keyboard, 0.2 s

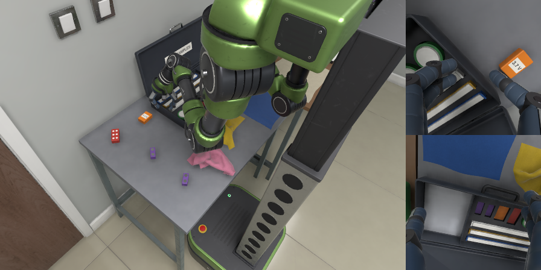R 226 750 1073, 0 100 -1, -31 0 -95, 126, tips 0 -75 146, 12 74 147, -12 74 147. L -129 859 872, 1 100 0, -100 1 -8, 43, tips 0 30 145, 12 -30 146, -12 -30 146. Base. Camera 1761, 4 77 63, 100 -5 0

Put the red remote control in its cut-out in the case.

L> a42 f1 s23 q2 z5
